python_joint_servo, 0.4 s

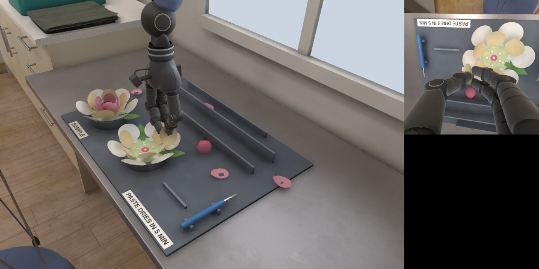R joints 76 73 -112 127 -71 -24 73, 420 -463 141, -8 -9 -99, 35 93 -12, 0, tips 0 -11 177, 15 9 178, -15 7 179. Torso joints 922. Base. Camera -132 -900 634, 69 41 -60, 53 -85 3
arm.servo_j([1.325, 1.271, -1.953, 2.213, -1.232, -0.420, 1.277])
arm.gripper.move(0.000)
arm.move_thumb(0.000, -0.011, 0.177)
arm.move_index(0.015, 0.009, 0.178)
arm.move_middle(-0.015, 0.007, 0.179)
torso.move(0.922)
base.move(0.000, 0.000, 0.000)

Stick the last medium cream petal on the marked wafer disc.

arm.servo_j([1.330, 0.999, -1.974, 2.180, -1.343, -0.384, 1.805])
arm.move_thumb(0.000, -0.008, 0.176)
arm.move_index(0.015, 0.006, 0.177)
arm.move_middle(-0.015, 0.004, 0.178)
torso.move(0.921)
